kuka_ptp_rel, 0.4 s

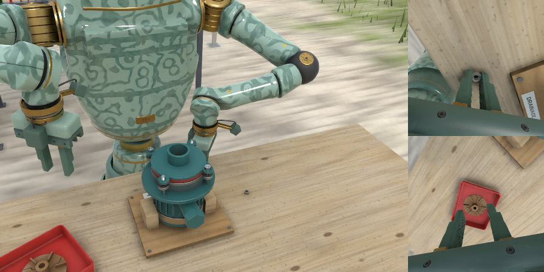R joints 117 53 -103 110 -113 108 -121, 458 -254 240, -1 0 -100, 61 79 -1, 36. L joints 77 38 -105 129 87 -96 -2, 310 127 16, 1 0 -100, 79 -62 1, 12. Torso joints 311. Base. Camera 1072 -221 720, -74 34 -58, 39 92 4

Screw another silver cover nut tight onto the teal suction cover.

L: PTP_REL {A1 13.85, A2 0.07, A3 3.10, A4 7.05, A5 16.71, A6 -3.98, A7 20.59}
L: GRIP(0.0)
